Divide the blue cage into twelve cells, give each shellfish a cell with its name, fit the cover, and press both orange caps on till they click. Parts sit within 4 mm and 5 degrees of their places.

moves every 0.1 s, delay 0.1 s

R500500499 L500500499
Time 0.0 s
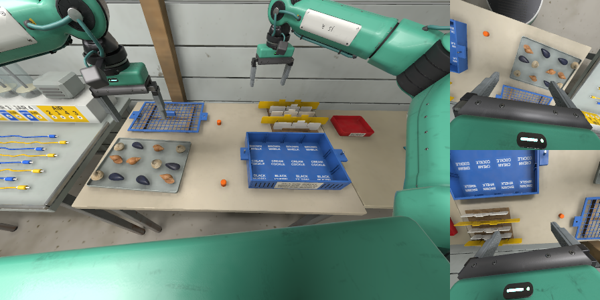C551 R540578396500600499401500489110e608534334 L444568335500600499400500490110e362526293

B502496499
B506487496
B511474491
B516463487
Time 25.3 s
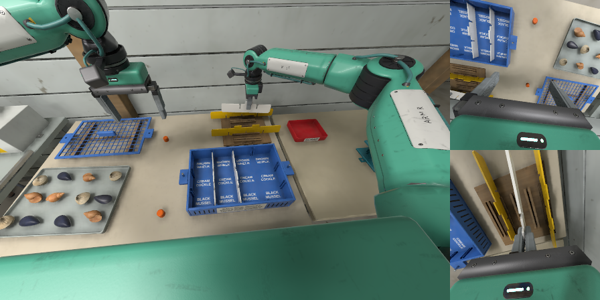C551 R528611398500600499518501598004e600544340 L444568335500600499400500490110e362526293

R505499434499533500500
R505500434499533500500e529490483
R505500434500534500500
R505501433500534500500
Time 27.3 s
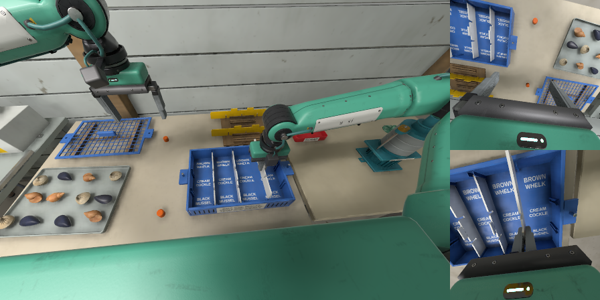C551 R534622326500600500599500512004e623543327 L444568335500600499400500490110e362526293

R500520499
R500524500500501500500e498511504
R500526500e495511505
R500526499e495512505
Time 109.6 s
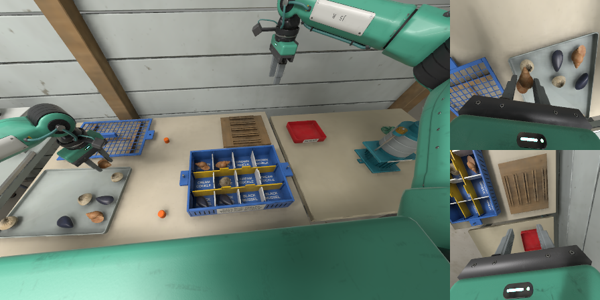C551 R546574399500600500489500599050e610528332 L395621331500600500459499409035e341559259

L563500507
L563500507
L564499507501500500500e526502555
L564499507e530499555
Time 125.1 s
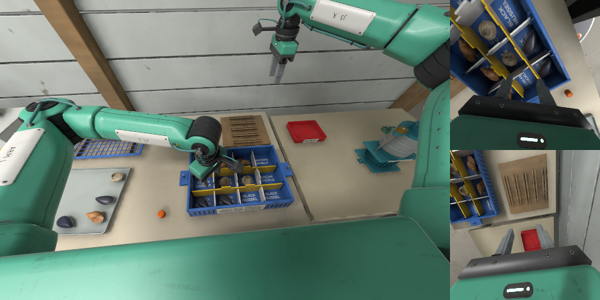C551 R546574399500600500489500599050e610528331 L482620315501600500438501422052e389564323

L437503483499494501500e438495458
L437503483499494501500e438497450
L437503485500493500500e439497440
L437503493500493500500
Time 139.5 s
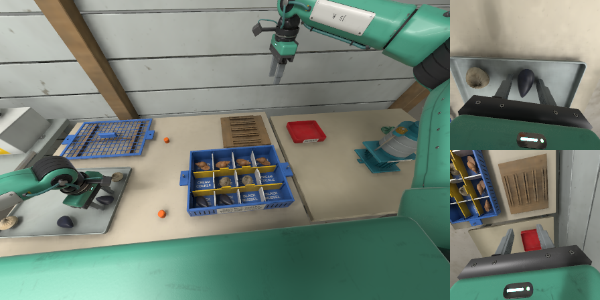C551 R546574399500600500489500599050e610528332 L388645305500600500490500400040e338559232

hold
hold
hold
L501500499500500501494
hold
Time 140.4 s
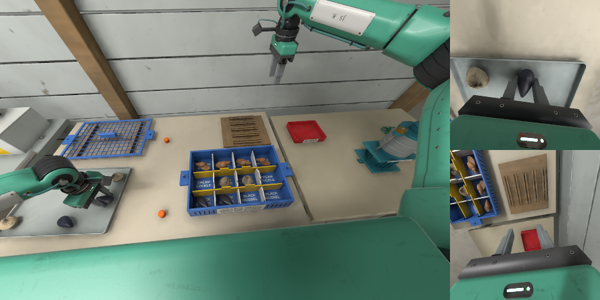C551 R546574399500600500489500599050e610528332 L388644305500600500491500400032e338559233

L501481499
L503466499
L508455499500501500500
L523459499500503500500
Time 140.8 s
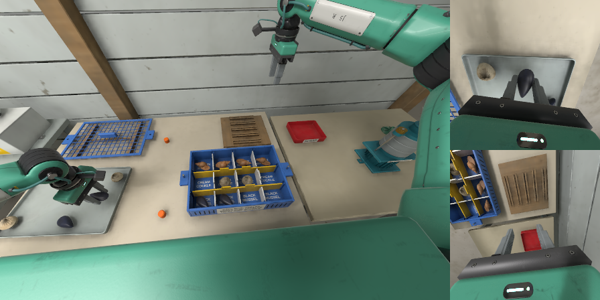C551 R546574399500600500489500599050e610528332 L389630305500600500490500401032e338557230

L541470500500505500500
L555483501500507500500e500504548
L562494501499508500500e504504563
L564499503500508500500e512506573
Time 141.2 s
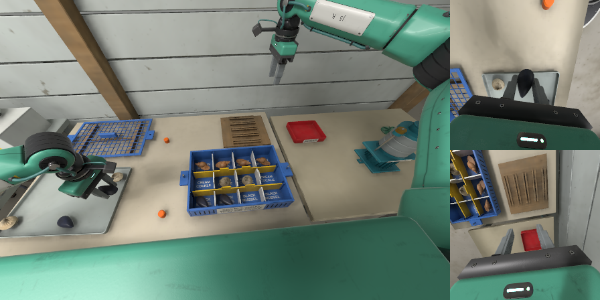C551 R546574399500600500489500599050e610528332 L411622306499600500480500402032e339559248

L565500504500508500500e519507579
L566500503500508499500e527507580
L565500502500507499500e536505579
L565500498500507499500
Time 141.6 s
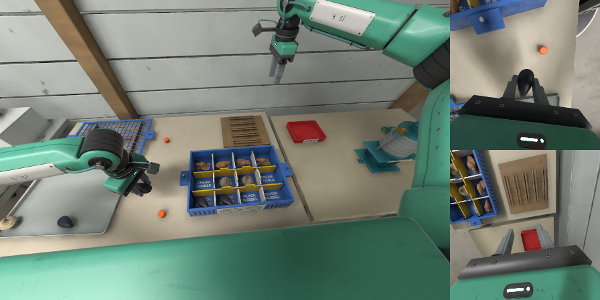C551 R546574399500600500489500599050e610528332 L439621308499600500469499405032e350561284

L565500495500508499500
L565499496500508499500
L565499498500508500500e565504561
L565500499500508500500e568501553
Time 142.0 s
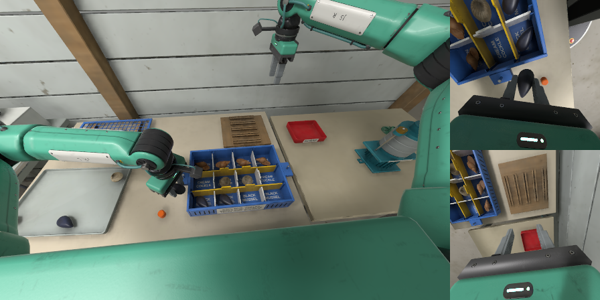C551 R546574399500600500489500599050e610528331 L471621307499600499457499410032e376564314

L565500500500508499500
L564500500500508499500
L564500500501508499500
L565500500501508499500
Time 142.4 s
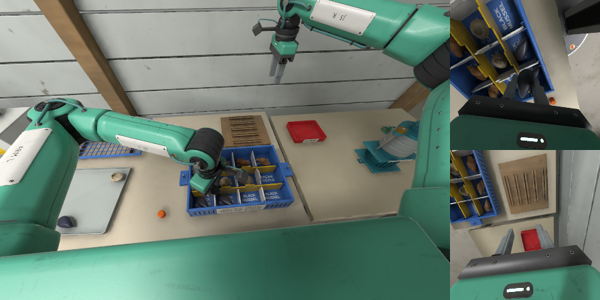C551 R546574399500600500489500599050e610528331 L496620307499600500447499415032e407565331

L565499500500508499500
L564499500500508499500
L563500500500508499500
L563501500500508499500
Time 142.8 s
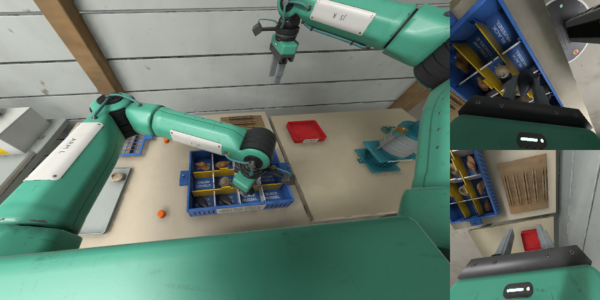C551 R546574399500600500489500599050e610528331 L525620307499600499438499422032e437566335

L560502501501508499500
L546507501501506499500
L531511501500504499500
L515511501
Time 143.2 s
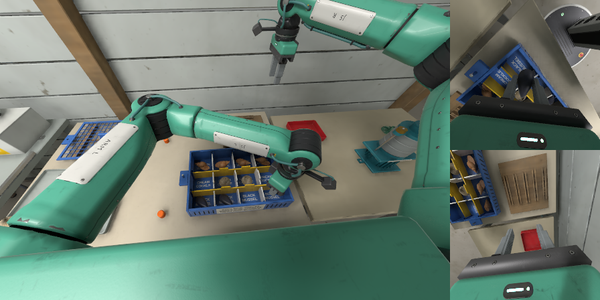C551 R546574399500600500489500599050e610528331 L547623308500600499431499428032e457567334

L504508501
hold
hold
L499501499
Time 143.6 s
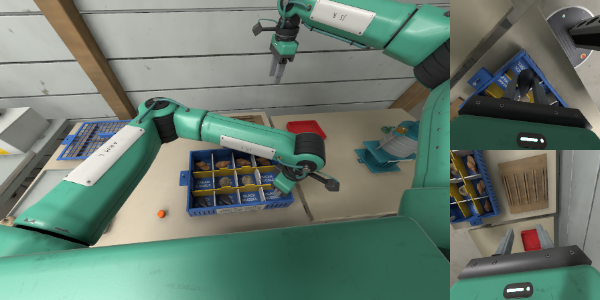C551 R546574399500600500489500599050e610528331 L547625308500600500431500428032e458568333

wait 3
L498500499
hold
hold
L499501499
hold
hold
L500506500
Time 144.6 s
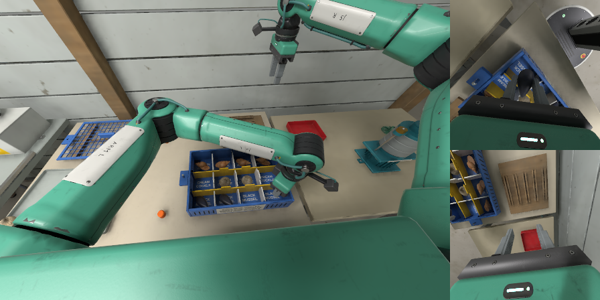C551 R546574399500600500489500599050e610528331 L547625308500600500431500428032e457568333

L501514501501500500500
L501524500
L500531499
L499532499
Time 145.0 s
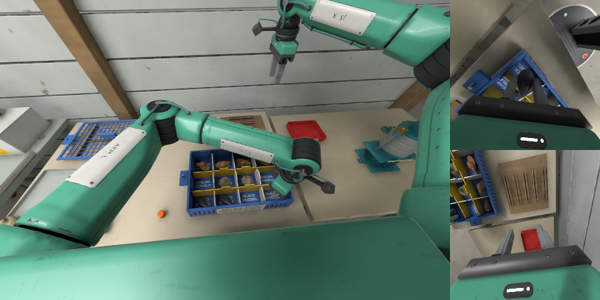C551 R546574399500600500489500599050e610528331 L547633308500600500431500428032e458572333

L499527500
L499526500502500500500
L499529501504500500510
L499529501506500499505
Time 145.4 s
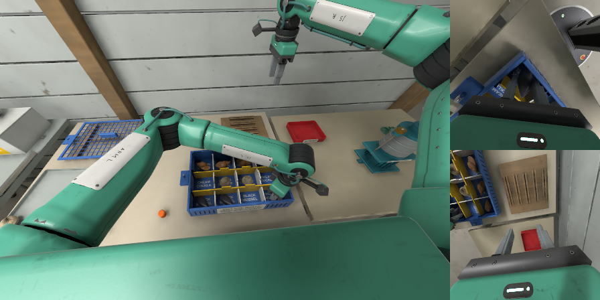C551 R546574399500600500489500599050e610528332 L548637308498600495430495428033e459574333

hold
hold
hold
R501500500
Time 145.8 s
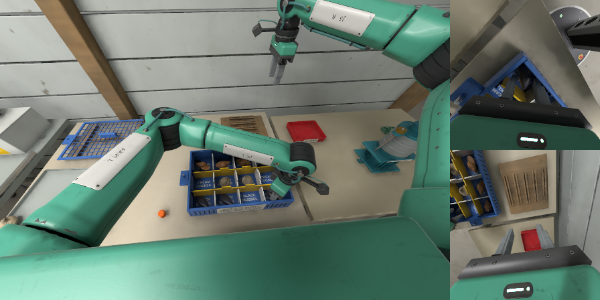C551 R546574399500600500489500599050e610528332 L548636309498600494430494429036e459574333

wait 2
L498520500
L498508500
L498488500
L497467500
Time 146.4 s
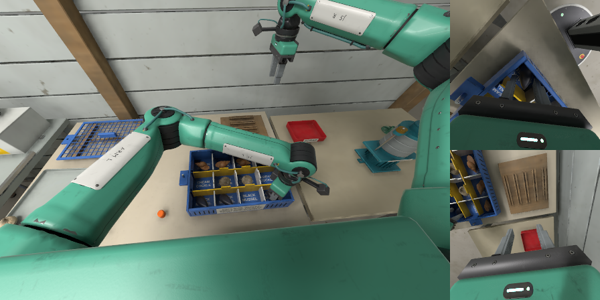C552 R546574399500600500489500599050e610528331 L547634308498600497430496428037e458572332

L493458500
L484467501502499499523
L464480505501498499500
L446490507500497500500e446499506
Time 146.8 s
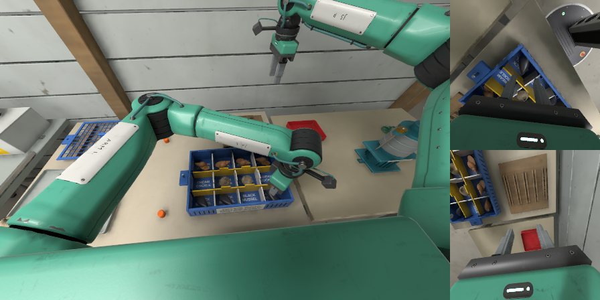C551 R546574399500600500489500599050e610528331 L539620310500600500431500427058e449564335

L436497508500497500500e435501503
L434501508500497500500e433501498
L434503508500497500500e430500493
L434503508500497500500
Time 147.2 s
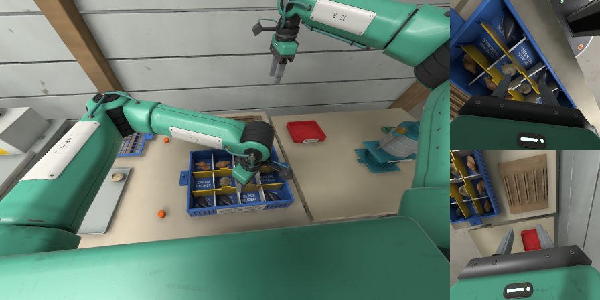C551 R546574399500600500489500599050e610528331 L507619314501600501435501424060e420564334

L433502508499496501500
L433502508499496501500
L433503508500497501500
L433503509500497501500
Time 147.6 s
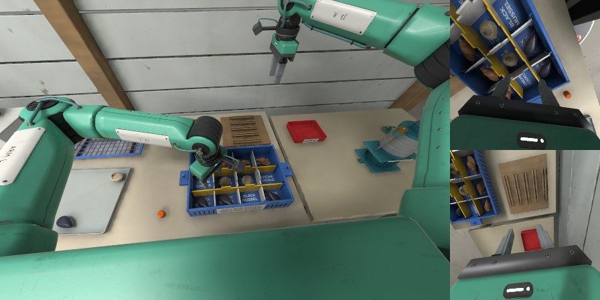C551 R546573399500600500489500599050e610528331 L482620317500600500439501421060e389564323

L434502509500497501500
L434502508500497501500
L434502508500497500500e444494445
L435502508500496500500e451493443
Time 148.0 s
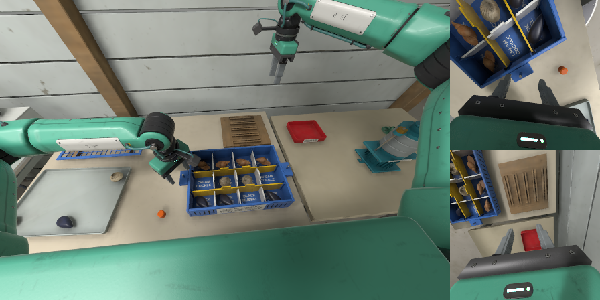C551 R546574399500600500489500599050e610528331 L453620321500600500443501418060e362562301

L435502508500496501500e457493442
L434503508500497501500
L434502509500497501500
L435502508500497500500
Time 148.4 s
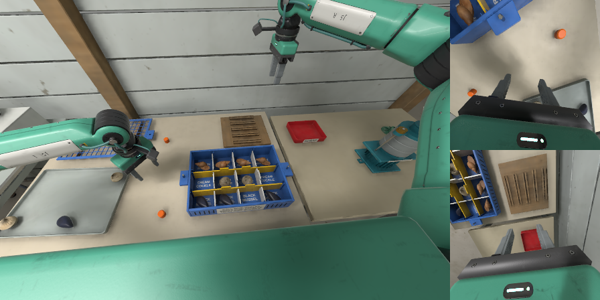C551 R546574399500600500489500599050e610528331 L424621325500600500447500415060e346560274

L436502508500497500500
L437503508500496501500
L442507508500497501500
L451512506500498501500
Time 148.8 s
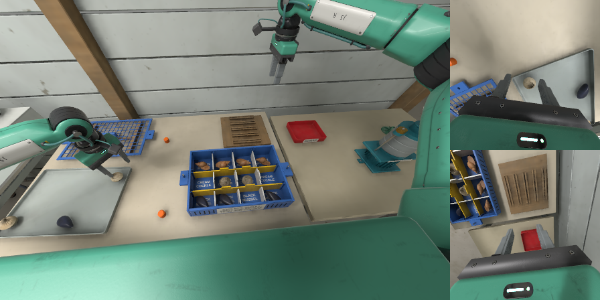C551 R546574399500600500489500599050e610528332 L396623329500600500451500413060e340559255

L471518503500498501500
L489522501
L499518500
L501511500
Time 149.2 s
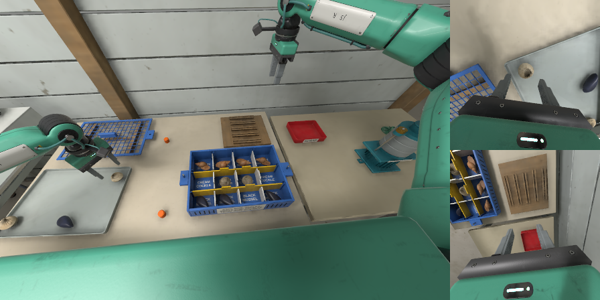C551 R546574399500600500489500599050e610528331 L388631330500600500453500412060e339561252

L501505500
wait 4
L501501499
hold
L501500499
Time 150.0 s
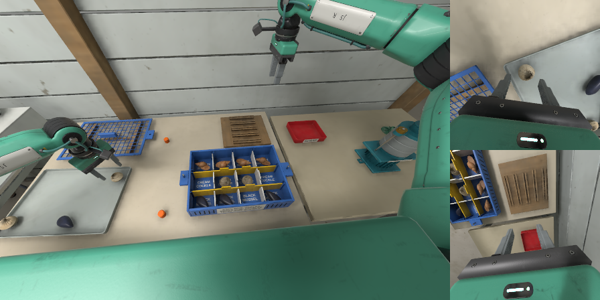C551 R546574399500600500489500599050e610528332 L388632330499600500453500412060e340561252

Le500496502
hold
hold
L500509498500500499500
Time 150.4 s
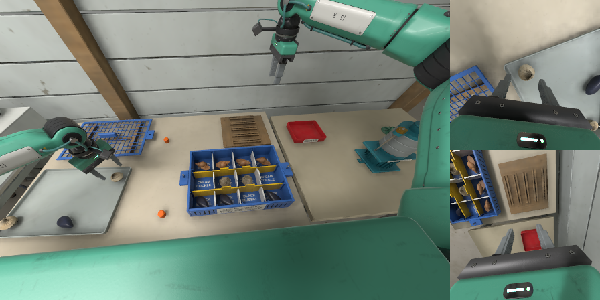C551 R546574399500600500489500599050e610528332 L389632330500600500453500412060e339560252

L500517497
L500523497
L501526498
L501520499
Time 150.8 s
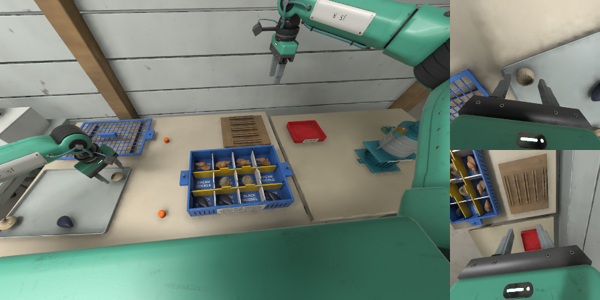C551 R546574399500600500489500599050e610528332 L389641329500600500453500412060e340562253

L500511500
L500504499501500500500
hold
hold
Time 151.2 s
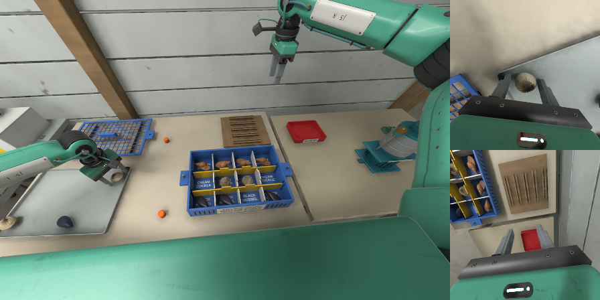C551 R546574399500600500489500599050e610528332 L389644329500600501453501412060e340563253

L500501500500500500478
hold
L500500499
hold
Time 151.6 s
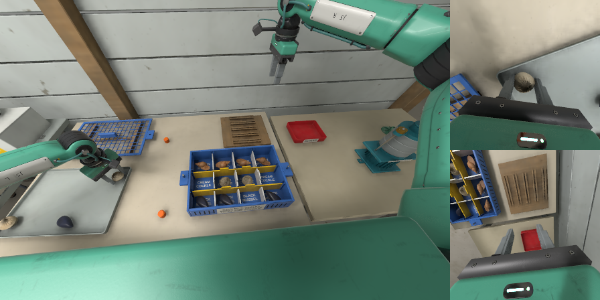C551 R546574399500600500489500599050e610528331 L388644329500600500453501412042e340563253

hold
L501500499500500500495
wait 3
L500493500
L500482499
